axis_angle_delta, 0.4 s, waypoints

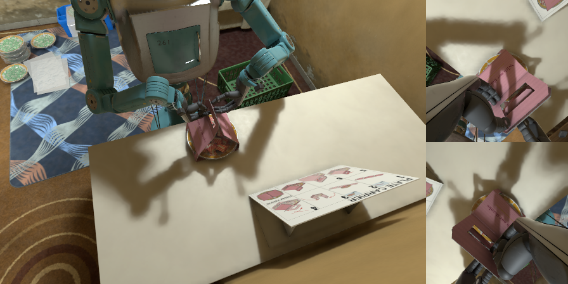R 407 48 176, 1 97 -24, 0 -24 -97, 0, tips 21 44 81, 17 48 125, 6 44 75. L 396 80 180, -1 -96 -29, 0 -29 96, 40, tips 15 -19 124, 21 -74 125, 4 -74 125. Base. Camera 854 -124 852, -42 19 -89, 32 95 5

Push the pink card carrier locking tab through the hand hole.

right position: 0.0 1.7 0.0; rotation: 1.00 -0.04 0.01 8.5; thumb: 0.0 0.0 0.0; index: -0.1 0.1 0.0; middle: 0.0 0.0 -0.1
left position: 0.0 -0.4 -0.8; rotation: -1.00 0.03 0.00 6.9; gripper: 4.0; thumb: 0.0 0.1 0.0; index: 0.1 -0.1 0.0; middle: 0.0 0.0 0.0
base: 0.0 0.1 0.0
